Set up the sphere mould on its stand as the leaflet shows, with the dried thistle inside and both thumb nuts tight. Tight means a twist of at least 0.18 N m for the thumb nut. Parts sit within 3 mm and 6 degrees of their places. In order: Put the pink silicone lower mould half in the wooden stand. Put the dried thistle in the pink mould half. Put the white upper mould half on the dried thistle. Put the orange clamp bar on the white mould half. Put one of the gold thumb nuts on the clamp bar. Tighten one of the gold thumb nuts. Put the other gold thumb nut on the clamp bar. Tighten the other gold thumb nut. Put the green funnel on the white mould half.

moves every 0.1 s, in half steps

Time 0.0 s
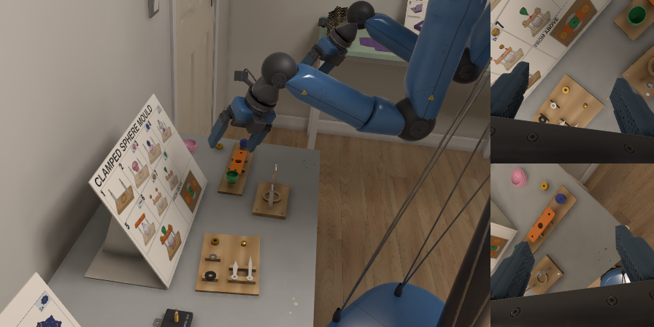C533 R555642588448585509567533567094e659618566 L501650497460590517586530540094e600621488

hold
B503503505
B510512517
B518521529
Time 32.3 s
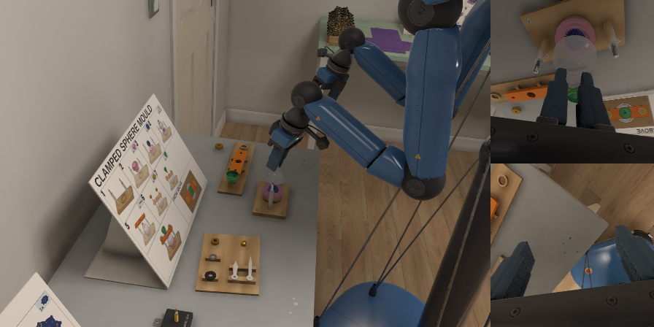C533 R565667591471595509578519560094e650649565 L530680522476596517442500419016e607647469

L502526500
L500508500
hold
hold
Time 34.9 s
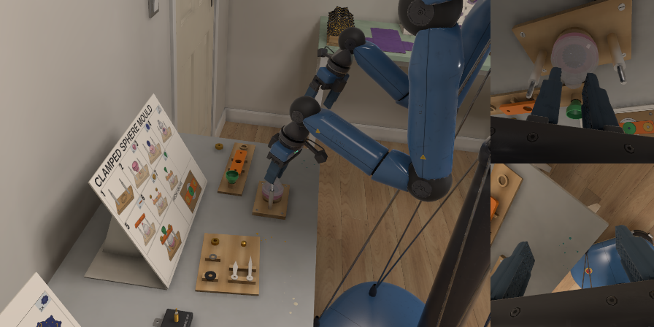C533 R565667591471595509578519560094e650649565 L531688522476596517442500419027e609647467

L500462500
L500452500
L500458500
L500472500
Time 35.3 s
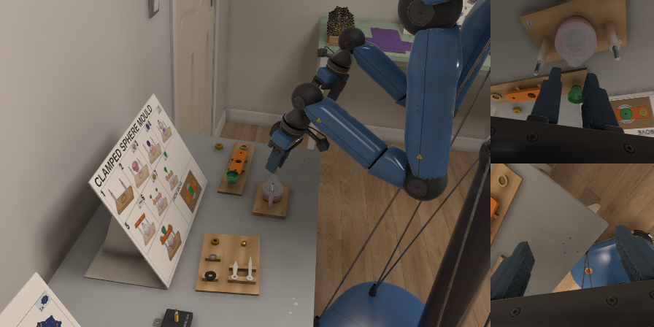C533 R565667591471595509578519560094e650649565 L531679522476595517442500419027e607647469

L500486500
hold
hold
L500500500
hold
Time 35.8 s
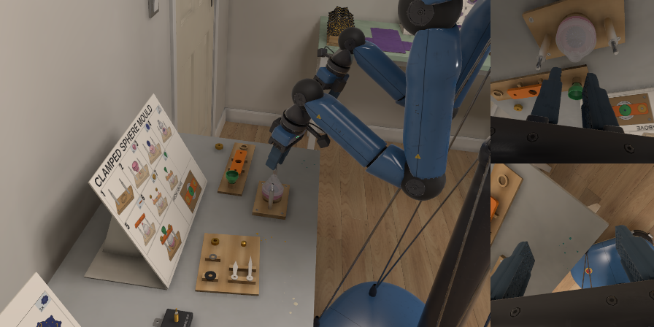C533 R565667591471595509578519560094e650649565 L531677522476595517442500419027e607648469

B501496500
B503489501
B505481501
B507474501
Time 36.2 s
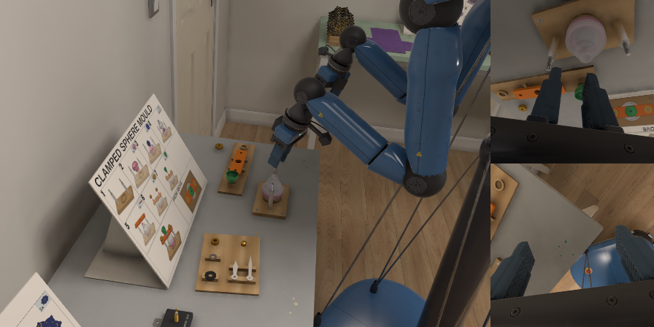C533 R568667595471595509578518560094e652649569 L533677527476595518442501419027e609648473

B509467502
B511460503
B513454503
B514449503
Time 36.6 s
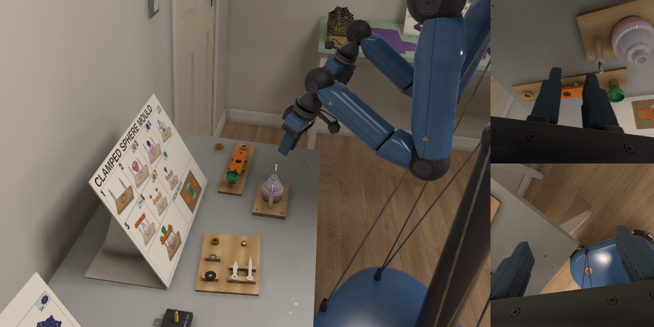C533 R575667612471595509577518561094e659649585 L541677543476595517443500418027e617648489

B515444503
B516440504
B517437504
B518435504
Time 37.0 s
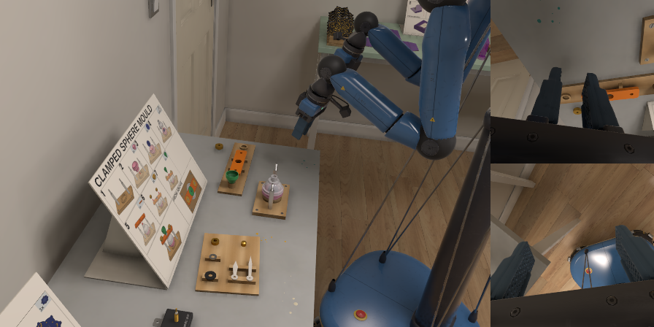C533 R586667637470595508577519562094e670649610 L553677568476595517443500418027e628648513

B519432504
B519432504
B518432504
B518434504
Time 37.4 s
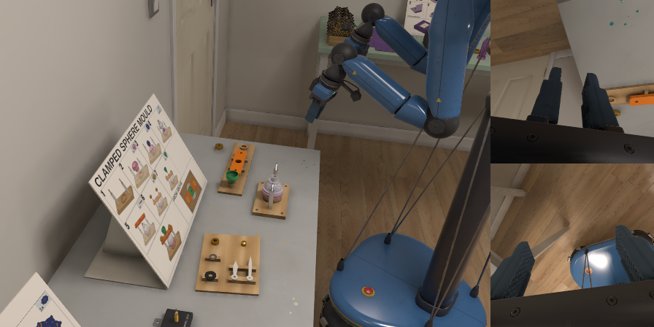C533 R598667664470595508576519563094e682649638 L565677595475596516445500417027e642648541

B517436504
B517439503
B516443503
B515447503
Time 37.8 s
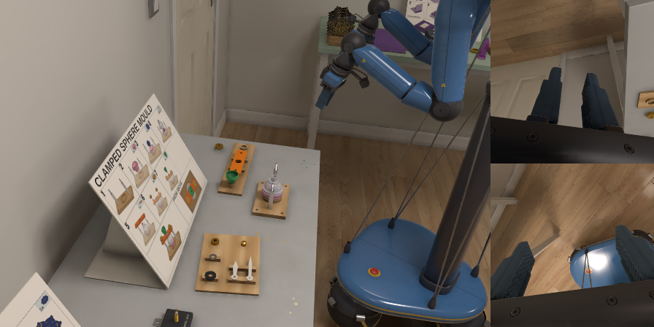C533 R608667689470595507575519563094e692649664 L576677619475595516445500416027e653648566

B513452503
B511458503
B509464502
B508471502
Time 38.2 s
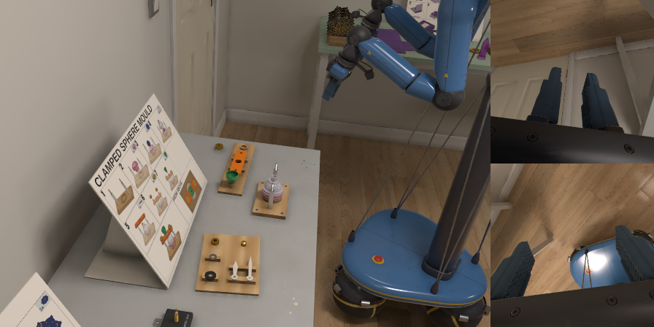C533 R615667705470595507575519564094e700649682 L583677635475595516446500416027e661648584

B506479502
B504486501
hold
B502499500
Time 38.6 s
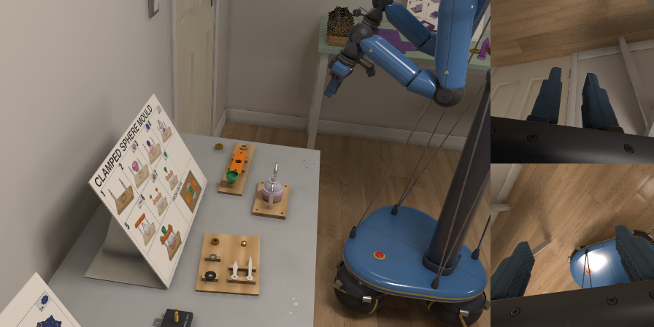C533 R616667710470595507574519564094e702649688 L585677639475596516446500416027e664648590

B506500501
L498500498 B512500502
B517500502
B522499503
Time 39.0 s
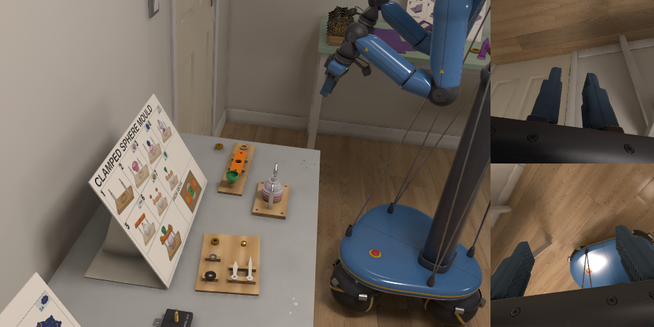C533 R611667712470595507574519565094e698649691 L581677642475595516447500415027e660648593

B527499504
B530500505
B533500505
B536499505
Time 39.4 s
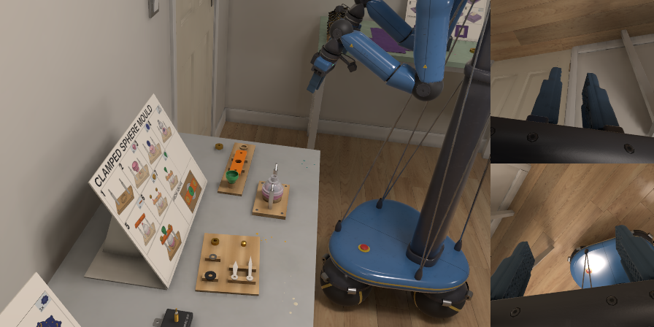C533 R599667719470595507573519566094e687649699 L569677649475595516448500415027e651648600

B539499506
B540500506
B541500506
B541499506
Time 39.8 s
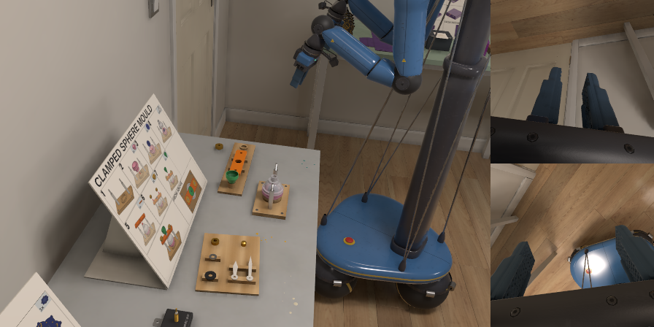C533 R583667729470595506572519567094e672649710 L555677658474596515450500414027e638648610

B540499506
B539500506
B537500506
B535500505
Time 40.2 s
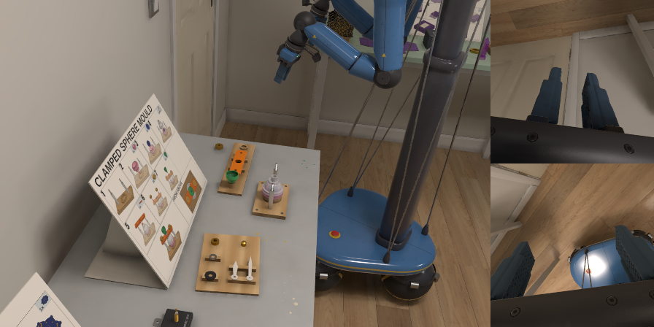C533 R570667736470595505571519568094e657649720 L543677664474595515451500413027e624648620

B531499505
B527499504
B523500503
B518500503
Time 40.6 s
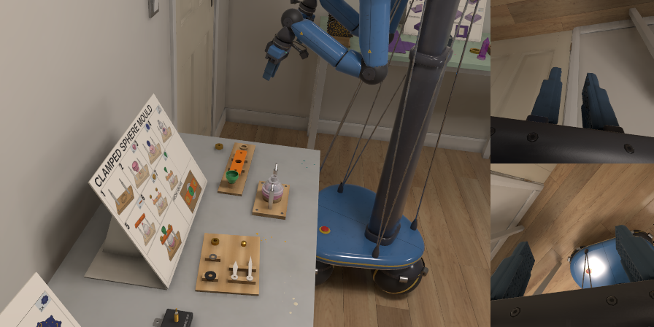C533 R558667743470595505570519569094e646649727 L532677671474596514452500412027e615648627

B513500502
B508500501
hold
hold
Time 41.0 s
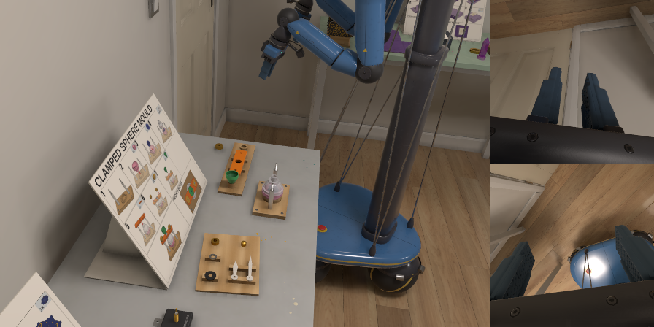C533 R555667744470595505570519569094e643649729 L529677672474596514452500412027e612648629

L501498496500498500524
L496498479500488498500
L487500458499476494500
L476502431500462492500
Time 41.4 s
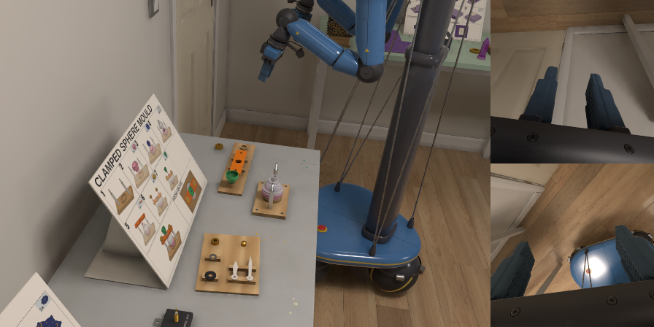C533 R556667744470595505570519569094e643649729 L528677665475596511464501407042e612648630

L471502410498450489500
L471500399498444489500
L472500396496442491500
L474502394495442493500
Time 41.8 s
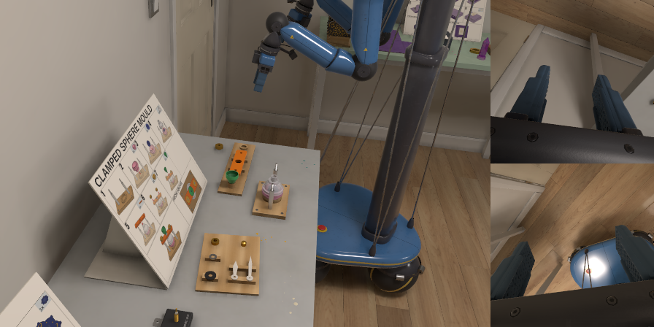C533 R556667744470595505570519569094e643649729 L521678643480598501505502400051e608649636

L474502396495442495500
L474502394493442496500
L476504394492444498500
L480506393492444500500
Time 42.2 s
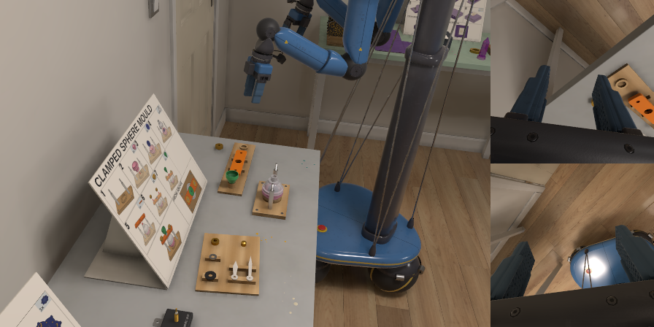C533 R556667744470595505570519569094e643649729 L516678620485598490546498411051e600650638

L483506392491446502500
L482508394493446505500
L482508394493446505500
L485508392490448506500
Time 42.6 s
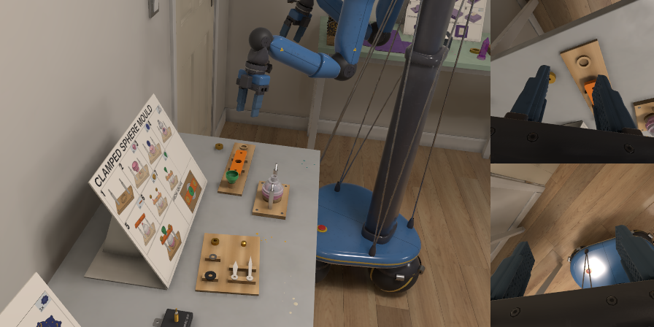C533 R556667744470595505570519569094e643649729 L513680597488597480578496437051e591650636

L485508392490448506500
L487510393490448508500
L486514395490450510500
L488530405490456508500
